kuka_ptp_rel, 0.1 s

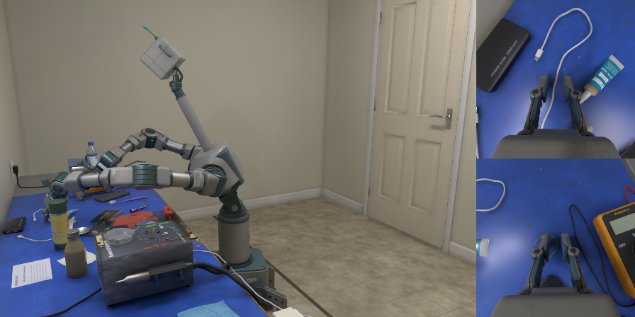R joints 138 12 -111 84 -106 64 78, 734 -6 26, 65 0 -76, 1 -100 0, 20. L joints 139 40 -123 65 -43 49 -38, 785 266 23, 45 -45 -77, -71 -70 0, 26. Torso joints 68. Base. Camera 192 1817 588, -11 -97 -22, -99 12 -1

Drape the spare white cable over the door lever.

R: PTP_REL {A1 -0.12, A2 -0.01, A3 -0.07, A4 0.10, A5 -0.18, A6 -0.06, A7 0.19}
L: PTP_REL {A1 -0.25, A2 0.01, A3 0.04, A4 -0.01, A5 -0.04, A6 -0.18, A7 -0.10}
